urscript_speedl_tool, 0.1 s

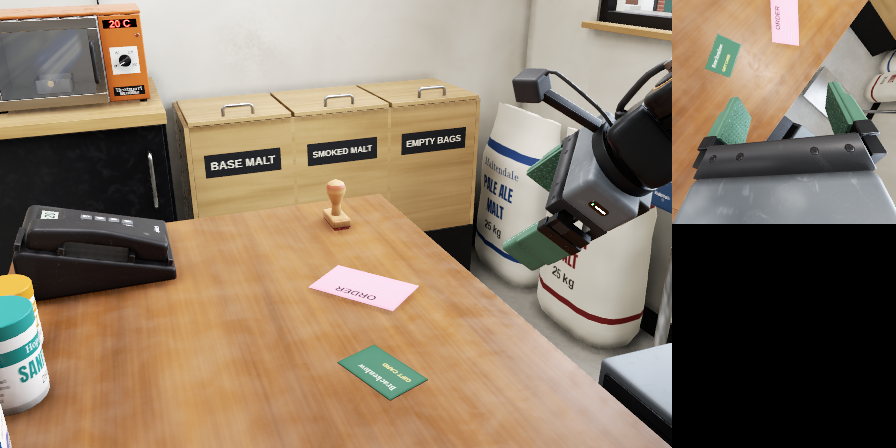R 192 241 594, -46 68 57, 40 -42 82, 94. Camera 419, -1 39 92, 100 2 0

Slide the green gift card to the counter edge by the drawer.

speedl(in_tool([0.021, -0.025, 0.031, 0.13, -0.15, 0.02]), a=5)
rq_move(109)
